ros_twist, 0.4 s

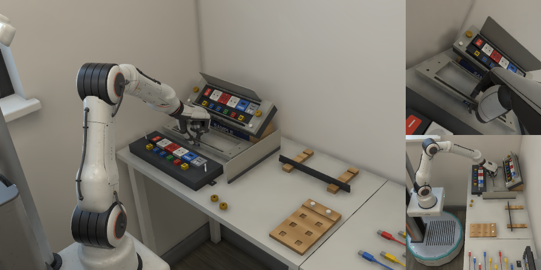R 644 276 31, 6 0 -100, 100 0 6, 1, tips 17 54 175, 23 88 177, 9 64 89, -14 61 80, -31 59 72. Base. Camera -303 -835 929, 57 64 -52, 71 -70 -8

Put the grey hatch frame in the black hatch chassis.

twist: {linear: {x: -0.002, y: 0.002, z: 0.024}, angular: {x: 0.00, y: 0.00, z: 0.00}}
gripper: {position: 0.000}
thumb: {thumb_x: 0.000, thumb_y: 0.000, thumb_z: 0.000}
index: {index_x: 0.000, index_y: 0.000, index_z: 0.000}
middle: {middle_x: 0.000, middle_y: 0.000, middle_z: 0.000}
ring: {ring_x: 0.000, ring_y: 0.000, ring_z: 0.000}
little: {little_x: 0.000, little_y: 0.000, little_z: 0.000}
cmd_vel: {linear: {x: 0.000, y: 0.000}, angular: {z: 0.000}}
